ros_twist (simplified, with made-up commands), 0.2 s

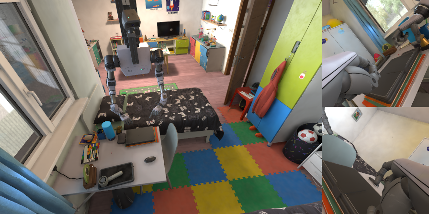R 233 -160 100, 49 30 -82, 70 43 58, 28, tips 15 16 108, 24 76 109, 5 43 74, -11 40 67, -27 38 60. L 185 101 113, 39 -38 -84, -59 59 -55, 0, tips 32 -78 95, 26 -107 124, 5 -40 64, -11 -38 59, -27 -36 55. Base. Camera 1396 -26 1178, -78 14 -61, 21 98 -5

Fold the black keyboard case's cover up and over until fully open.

right_twist: {linear: {x: 0.017, y: 0.063, z: -0.138}, angular: {x: 0.01, y: -0.02, z: 0.03}}
right_gripper: {position: 0.028}
right_thumb: {thumb_x: 0.000, thumb_y: 0.000, thumb_z: 0.000}
right_index: {index_x: 0.000, index_y: 0.000, index_z: 0.000}
right_middle: {middle_x: 0.000, middle_y: 0.000, middle_z: 0.000}
right_ring: {ring_x: 0.000, ring_y: 0.000, ring_z: 0.000}
right_little: {little_x: 0.000, little_y: 0.000, little_z: 0.000}
left_twist: {linear: {x: 0.006, y: -0.111, z: -0.138}, angular: {x: 0.00, y: 0.00, z: 0.00}}
left_gripper: {position: 0.000}
left_thumb: {thumb_x: 0.000, thumb_y: 0.000, thumb_z: 0.000}
left_index: {index_x: 0.000, index_y: 0.000, index_z: 0.000}
left_middle: {middle_x: 0.000, middle_y: 0.000, middle_z: 0.000}
left_ring: {ring_x: 0.000, ring_y: 0.000, ring_z: 0.000}
left_little: {little_x: 0.000, little_y: 0.000, little_z: 0.000}
cmd_vel: {linear: {x: 0.000, y: 0.000}, angular: {z: 0.00}}
